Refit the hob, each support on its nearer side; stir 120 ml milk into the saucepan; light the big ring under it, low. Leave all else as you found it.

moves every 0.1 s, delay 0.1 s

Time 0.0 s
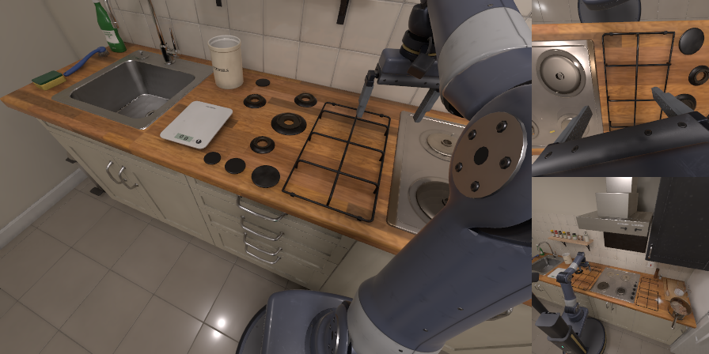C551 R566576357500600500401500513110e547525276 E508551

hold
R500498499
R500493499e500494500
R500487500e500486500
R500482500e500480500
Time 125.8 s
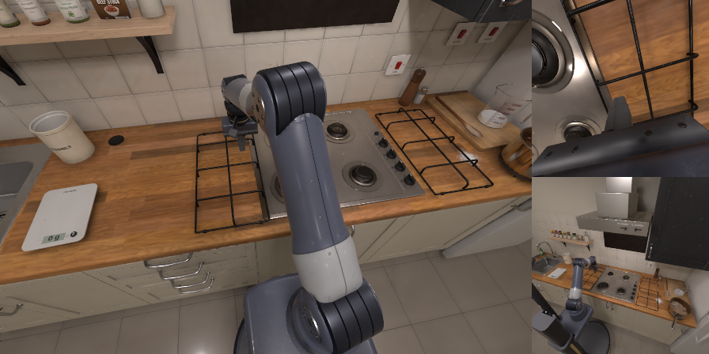C551 R486645401499600500402499481000e512549330 E490552

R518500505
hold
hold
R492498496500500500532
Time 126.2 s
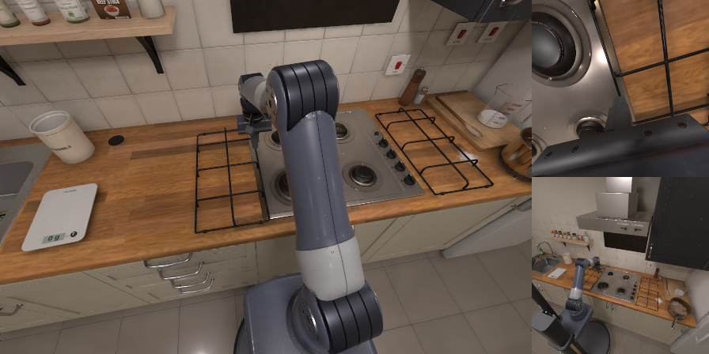C551 R490645402500600500402500481000e513549331 E490552

R482498492
R470497488
R462496485
R460495484500501500500
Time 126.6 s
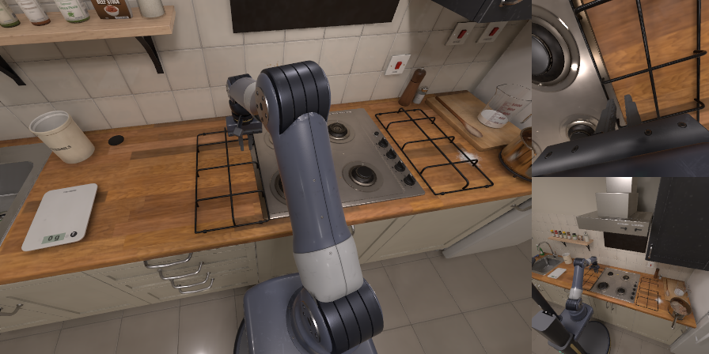C551 R478644398500600500402500481027e508549329 E490552

R462496484
R472497488
R481498492
R491499496
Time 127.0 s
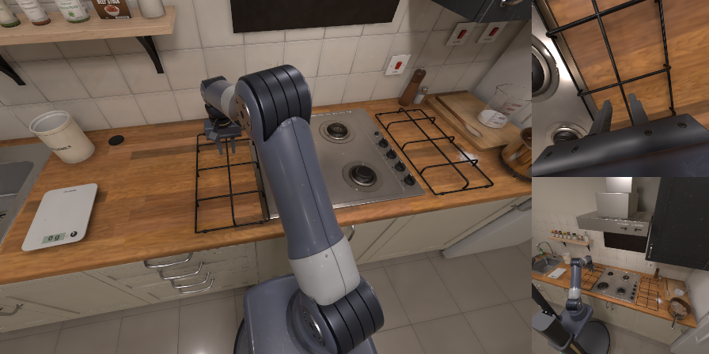C551 R466643393500600500402500482032e503549327 E490552

R498499498
hold
hold
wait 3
R503507500
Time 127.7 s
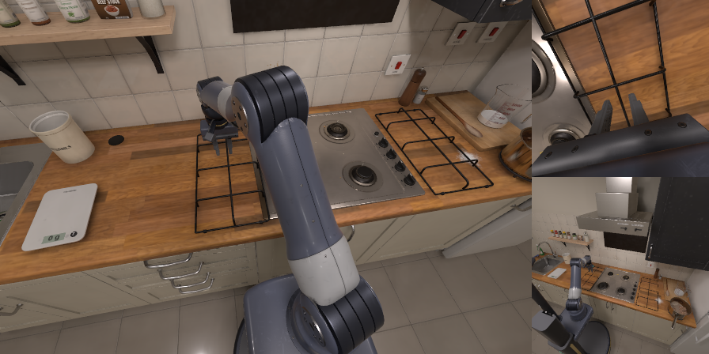C551 R464643393500600500402500482032e502550326 E490552

R504515501
R504520502
R503521502501500500500
R503521500
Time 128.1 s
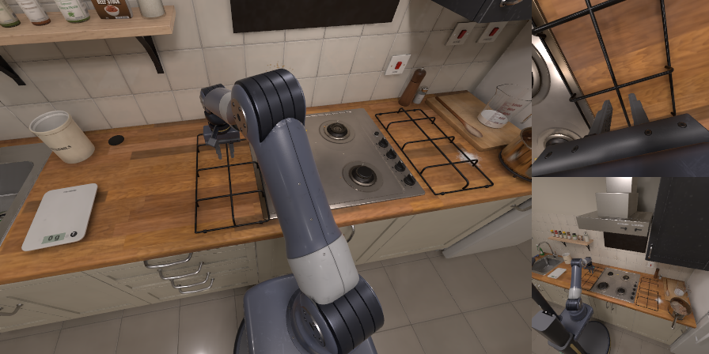C551 R465652394500600500402500482032e501553329 E490552

R502518499
R502516499
R501513499
R501506499
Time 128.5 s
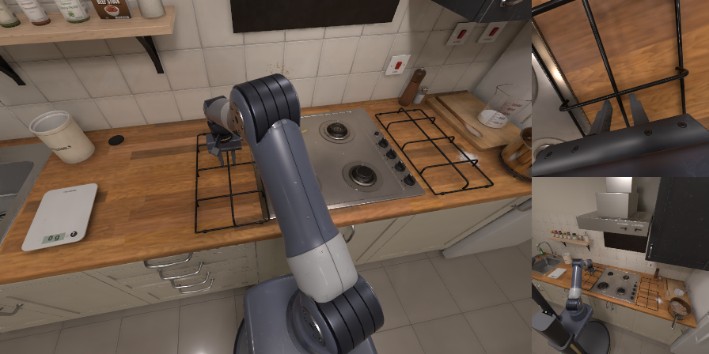C551 R466659394500600500402500482032e500555331 E490552

hold
hold
R501499500500500500468
hold
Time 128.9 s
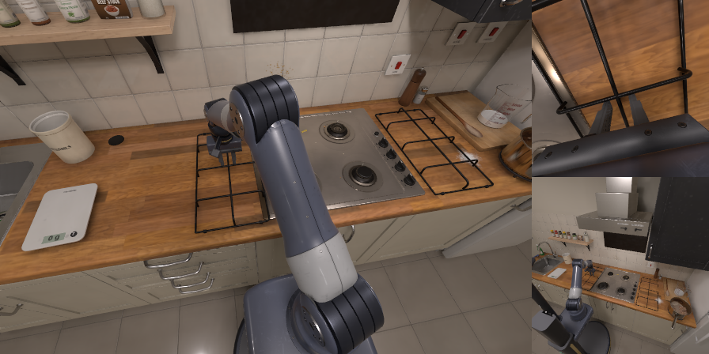C551 R466660394500600500402500482029e499556331 E490552

R501499499
hold
hold
hold
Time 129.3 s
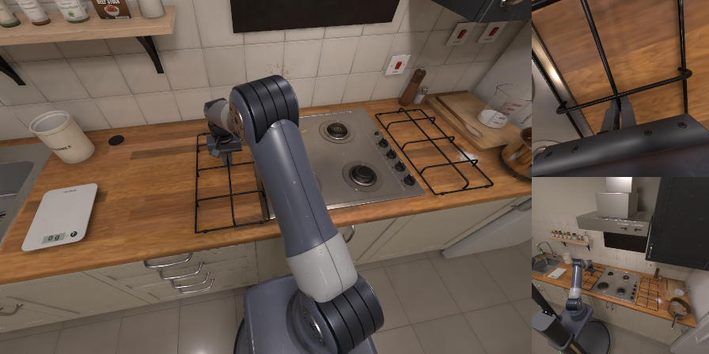C551 R466660394500600500402500482007e499556331 E490552

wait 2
R501488499
R502475500
R505462501
R513457504
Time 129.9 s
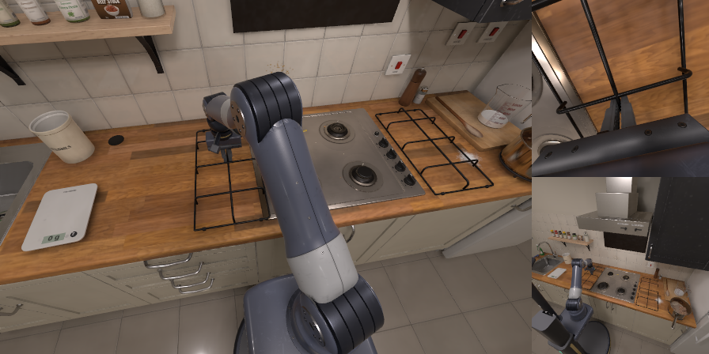C551 R466651394500600500402500482006e501552329 E490552

R532470510
R551490516
R560499519
R561498519
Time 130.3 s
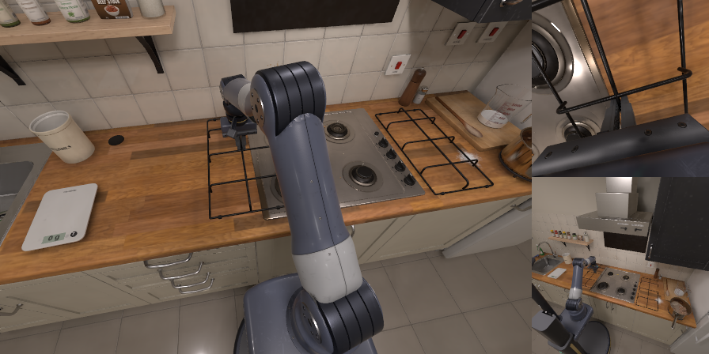C551 R485645400500600500402500482006e511549329 E490552

R561498519
R559499518
R554499517
R550499516500501499500
